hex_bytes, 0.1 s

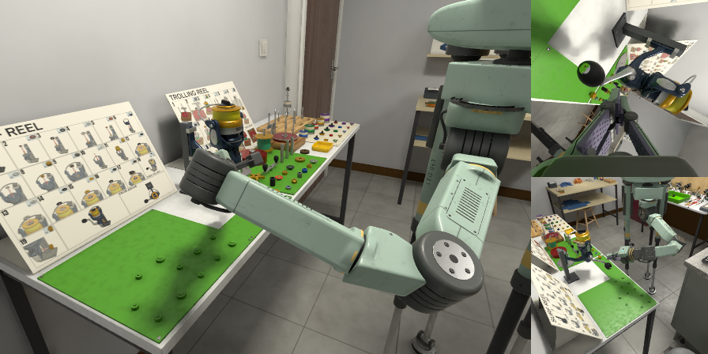R -81 285 664, 3 37 93, -40 -85 35, 0. Base. Camera 431, 0 41 91, 100 -1 0

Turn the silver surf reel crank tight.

8D5768896800800800FF4800800800
